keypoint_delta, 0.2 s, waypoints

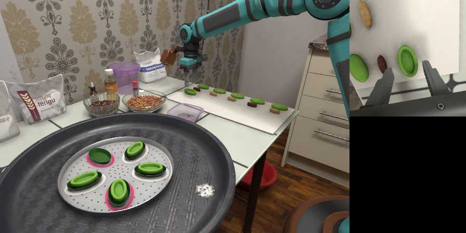R 69 381 1072, 0 100 -1, -63 -1 -78, 49. Camera 449, -1 46 89, 100 2 0

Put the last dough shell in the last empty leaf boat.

R500507501501500500501501500
